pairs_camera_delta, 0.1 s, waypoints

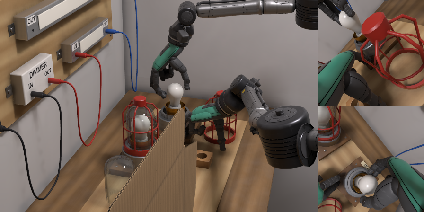R 44 -47 1426, 35 85 40, -94 28 21, 55, tips 15 12 125, 24 81 125, 6 82 125, -10 40 66, -21 39 59. L 124 92 1386, -6 87 48, 83 32 -46, 96, tips 15 12 123, 23 -106 124, 6 -106 125, -10 -41 67, -21 -39 60. Base. Camera 736, -1 -90 -45

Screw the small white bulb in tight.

R: position x=-2 y=+0 z=+0 rotation rx=-0.1 ry=-29.0 rz=-14.1 grip=-13 thumb thumb_x=+0 thumb_y=+6 thumb_z=+0 index index_x=+0 index_y=-6 index_z=+0 middle middle_x=+0 middle_y=-7 middle_z=+0 ring ring_x=+0 ring_y=+0 ring_z=+0 little little_x=+0 little_y=+0 little_z=+0 | L: position x=+0 y=+7 z=+3 rotation rx=-0.8 ry=+0.2 rz=-2.0 thumb thumb_x=+0 thumb_y=+0 thumb_z=+0 index index_x=-1 index_y=+0 index_z=+0 middle middle_x=+0 middle_y=+4 middle_z=+2 ring ring_x=+0 ring_y=+1 ring_z=+0 little little_x=+1 little_y=+0 little_z=+0 | base forward=+0 left=+0 turn_left=+0.0
